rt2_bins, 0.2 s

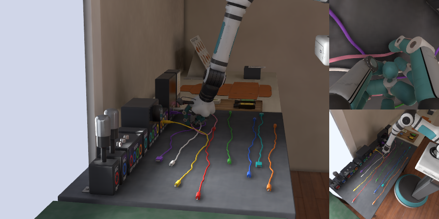R 626 -22 10, 34 -38 -86, -52 -84 16, 27, tips 0 18 124, 25 -8 147, 15 21 147, 16 -11 101, 23 8 78. Base. Camera 359 1984 519, 19 -96 -21, -98 -19 0

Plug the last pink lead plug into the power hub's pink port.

0 129 128 139 125 125 125 193 128 128 128 128 128 128 128 128 128 128 128 128 128 128 128 128 128 128
